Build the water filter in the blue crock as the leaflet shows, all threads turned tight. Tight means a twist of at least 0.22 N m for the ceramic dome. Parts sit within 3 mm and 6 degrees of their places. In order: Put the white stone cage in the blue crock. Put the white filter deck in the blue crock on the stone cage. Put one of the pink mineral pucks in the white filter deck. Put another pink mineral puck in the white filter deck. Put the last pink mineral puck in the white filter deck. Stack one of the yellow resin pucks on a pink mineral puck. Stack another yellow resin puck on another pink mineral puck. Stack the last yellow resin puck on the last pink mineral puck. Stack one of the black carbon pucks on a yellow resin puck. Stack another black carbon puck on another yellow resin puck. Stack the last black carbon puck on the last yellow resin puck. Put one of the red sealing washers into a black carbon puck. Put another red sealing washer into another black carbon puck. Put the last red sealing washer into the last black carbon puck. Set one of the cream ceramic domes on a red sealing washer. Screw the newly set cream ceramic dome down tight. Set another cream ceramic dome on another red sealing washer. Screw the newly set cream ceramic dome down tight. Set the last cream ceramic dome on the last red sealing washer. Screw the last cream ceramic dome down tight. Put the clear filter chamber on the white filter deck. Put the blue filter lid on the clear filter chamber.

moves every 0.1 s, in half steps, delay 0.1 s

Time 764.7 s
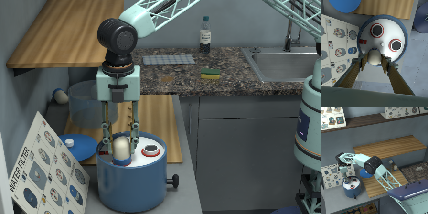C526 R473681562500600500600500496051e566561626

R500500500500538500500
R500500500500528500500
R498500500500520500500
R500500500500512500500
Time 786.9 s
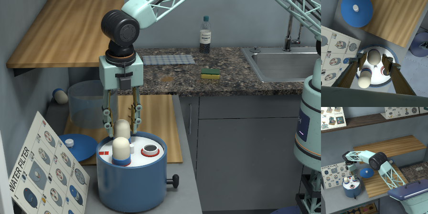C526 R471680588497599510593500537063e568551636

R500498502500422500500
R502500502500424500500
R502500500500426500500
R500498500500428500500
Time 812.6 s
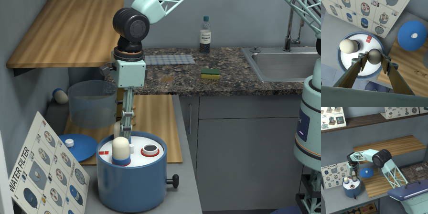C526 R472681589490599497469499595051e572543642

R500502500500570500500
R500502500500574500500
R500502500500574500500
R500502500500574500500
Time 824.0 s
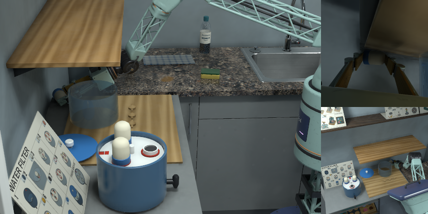C526 R389728746412541476527500404082e531598747

R500500500500500500490
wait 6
R500484500
R502466500
R516448503
R532438506500498500500
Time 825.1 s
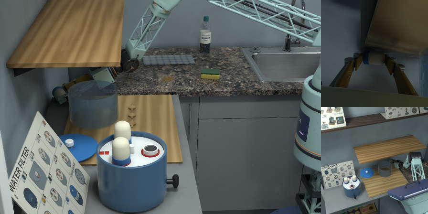C526 R389724746412540476527500404081e532595746

R563442510500488500500
R587454516500478498500
R595470515498466500500
R590482508496454498500
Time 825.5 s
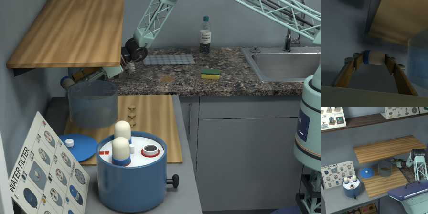C526 R402712748413541472531502405081e539581751

R586492504496446498500
R584494502496442500500
R584500498496440500500
R589506492496438498500
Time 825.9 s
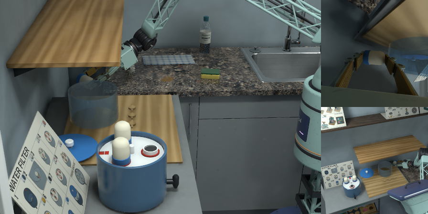C526 R421709749427541445561501421081e546580766

R593510488496436498500
R591516482498436500500
R590522478496436500500
R588526474496434498500
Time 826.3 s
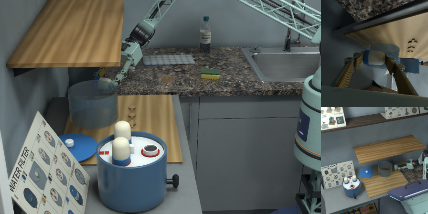C526 R440711746458542419589501455081e546589776

R586528472496434498500
R585528466498436498500
R583528462498436498500
R585524456498436498500
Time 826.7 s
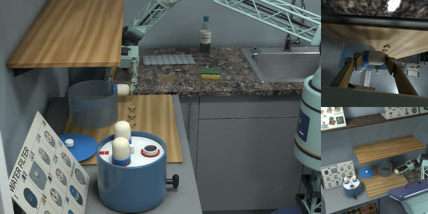C526 R459716740499542409600500499081e540605775

R586520448498438498500
R584510442498448498500
R578502439498460496500
R566496444500474496500
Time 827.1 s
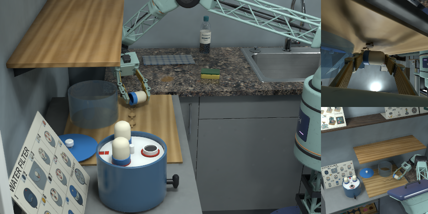C526 R477720729535541416592501539081e533612764

R549500453500484498500
R534510466
R521520479
R509522491
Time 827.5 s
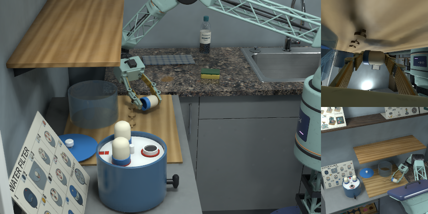C526 R489720719546541421586500550081e531606756

R502518498
R500510500
R500502500502500500500
hold
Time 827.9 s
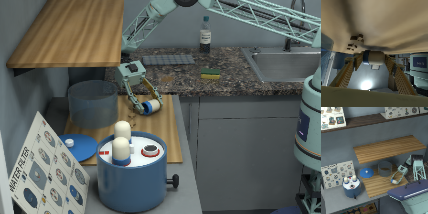C526 R490724717547540421586500551081e530608756

hold
hold
R500504500
R500506500
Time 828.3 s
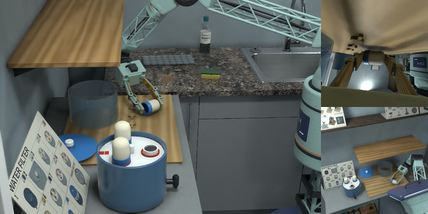C526 R490724717547541422586499551081e531608755

R500506500
R500504500
hold
hold
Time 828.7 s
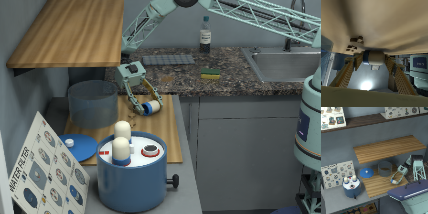C526 R490725717547541422586499551081e530609755

R500502500500500500521
hold
hold
hold
hold
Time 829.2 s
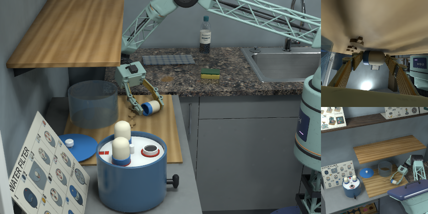C526 R490726717547540421586500551097e530609756

hold
hold
hold
R495486510
R491472517
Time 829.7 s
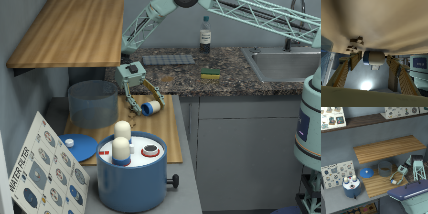C526 R490726717547541422586500551103e530609755

R488464523500502500500
R490470525502506500500
R498486530504516502500
R506500530506528504488
